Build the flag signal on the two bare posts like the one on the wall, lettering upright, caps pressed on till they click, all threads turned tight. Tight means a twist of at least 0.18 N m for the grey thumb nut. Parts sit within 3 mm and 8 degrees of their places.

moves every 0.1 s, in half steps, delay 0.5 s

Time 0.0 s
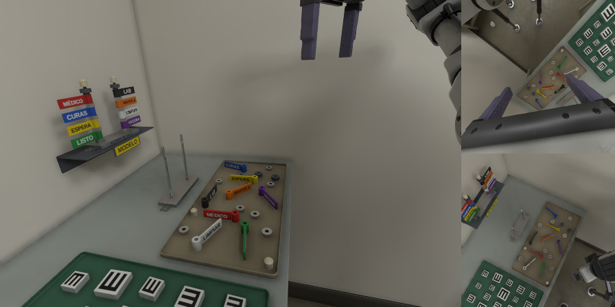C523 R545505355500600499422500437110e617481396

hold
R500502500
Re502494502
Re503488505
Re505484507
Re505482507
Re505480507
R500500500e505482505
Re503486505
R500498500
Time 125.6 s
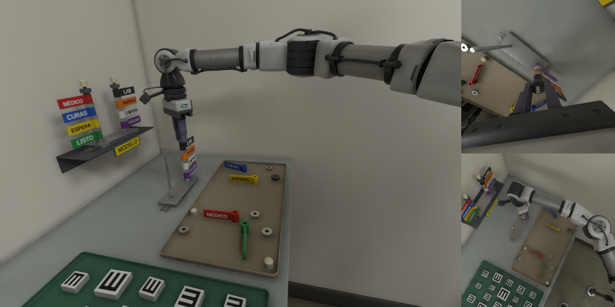C523 R461561420500600500451500587025e547503396

R500498502504614501500
R500498502504614499500
R500498502504612499500
R502498502504612499500
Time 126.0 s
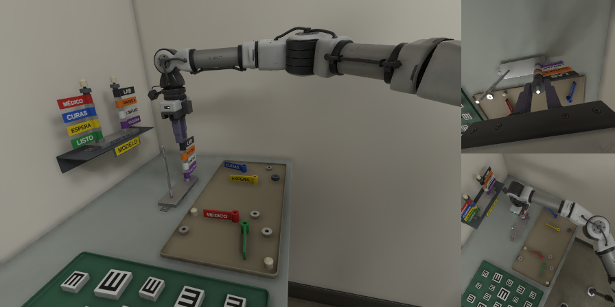C523 R461561420501600499533500595025e546502396

R502498502504614499500
R502498502502614498500
R500498502502614500500
R500498502504614501500
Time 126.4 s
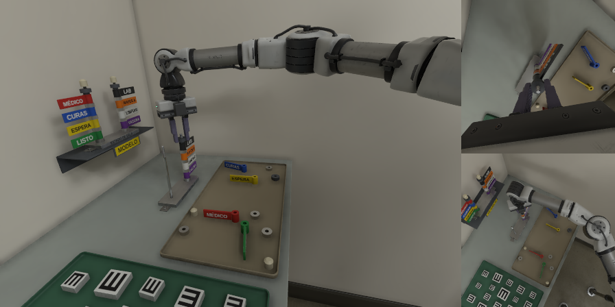C523 R461561419501600498593500538025e546501396

R500498502504614501500
R502498502502614500500e500484498
R500498502502606500500
R502498502502566500500
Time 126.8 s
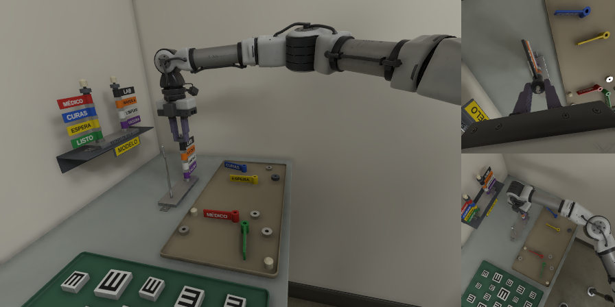C523 R461561419500600498590499456025e546499395

hold
R502498502502504500500
hold
hold
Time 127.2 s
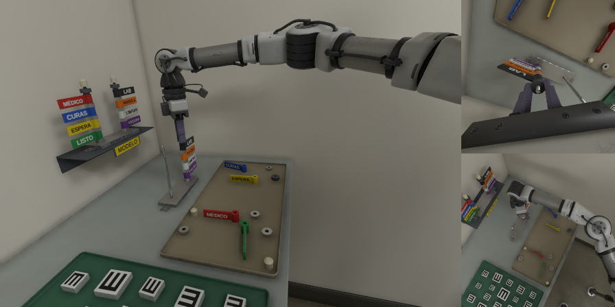C523 R460561419500600498526498404025e546497395

R500498502502500500513
hold
hold
hold
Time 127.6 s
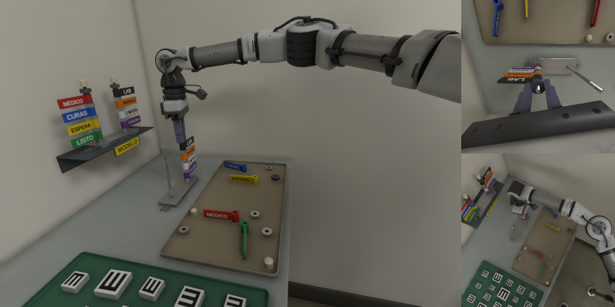C523 R460561420499600498497498400025e547496395

hold
hold
R500500498502492498500
R502500498500452498500
R500500500498410500500
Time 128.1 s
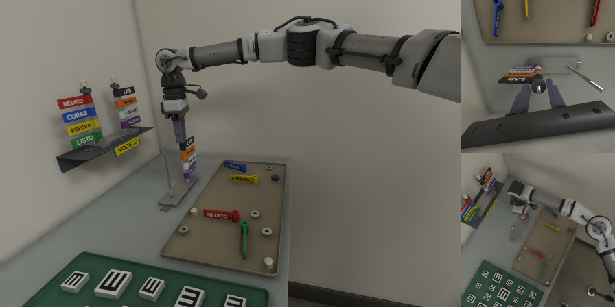C523 R460561420499600498497498400038e547496395

R500500502498390500500
R500500500500388498500
R500502498500388498500
R500500498498386500500
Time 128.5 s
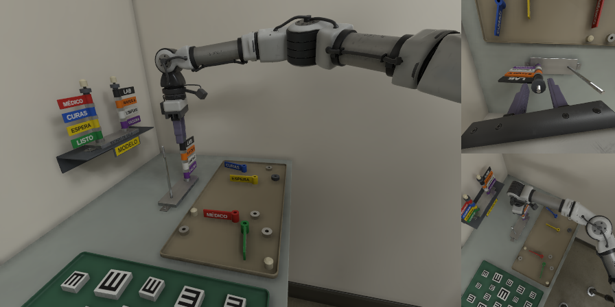C523 R461561420500600499503499400038e547496395

R500500500498386500500
R502500500498386498500
R500500500500386498500
R500500500500388500500
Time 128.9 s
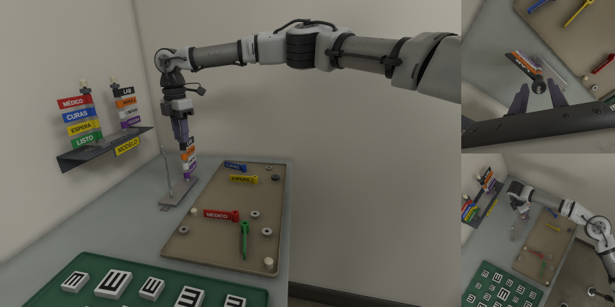C523 R461561420501600499574499433038e546498395

R500502500498388500500
R500500502498386498500
R500500502500386498500
R500500500500388500500
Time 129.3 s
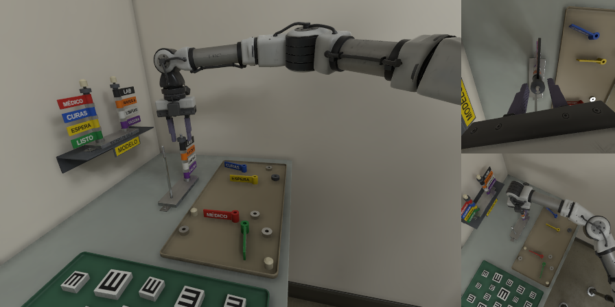C523 R461560420502600499599499512038e546499395

R500500500498388500500
R500500500498386498500
R500502500498386498500
R500500500498388498500
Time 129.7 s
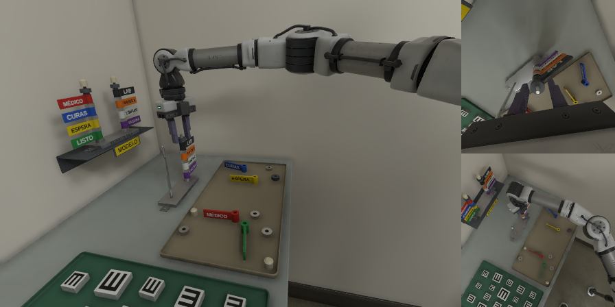C523 R461561420501600501557499582038e546501396

R500500500498388500500
R500500500498386500500
R500500500498386498500
R498500500500386498500
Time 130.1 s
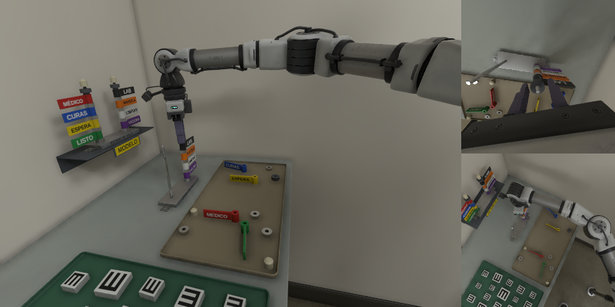C523 R461561420500600501476499597038e547502396

R498500500500386500500
R500500500498388500500
R500500498498388498500
R500502498498394498462
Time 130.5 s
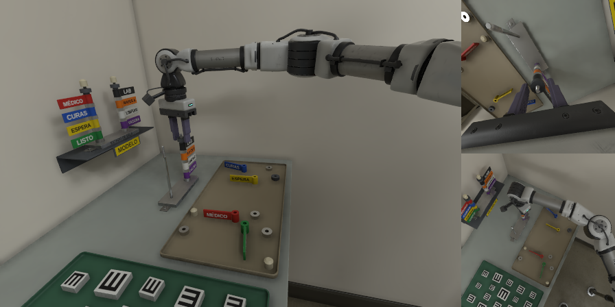C523 R461561420499600501412499547038e548503397

R500500500498434500500
R500500500500476500500
hold
hold
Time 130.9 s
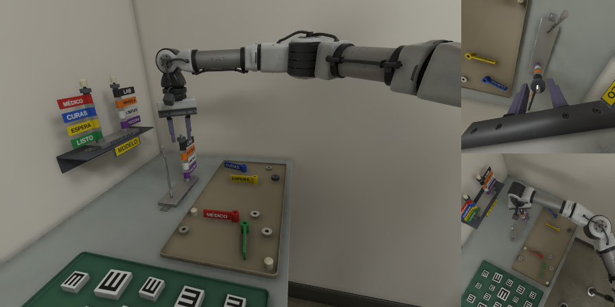C523 R461560420499600500406499465038e548504397

hold
R500500502500508500500
R500500502500548500500
R500500502502590500500
